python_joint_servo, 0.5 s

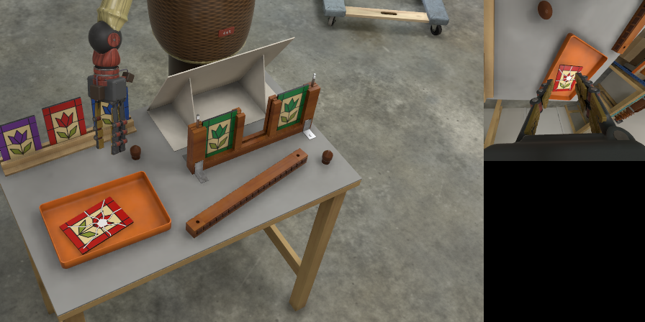R joints 50 27 56 51 32 23 -17, 581 -563 162, 44 -20 -87, 80 53 28, 50. Torso joints 393. Base. Camera 1642 -870 1354, -54 38 -75, 48 87 9
arm.servo_j([0.870, 0.471, 0.971, 0.883, 0.562, 0.402, -0.293])
arm.gripper.move(0.050)
torso.move(0.393)
base.move(0.000, 0.000, 0.000)

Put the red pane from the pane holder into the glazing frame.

arm.servo_j([0.828, 0.331, 0.980, 0.994, -0.168, 0.444, -0.589])
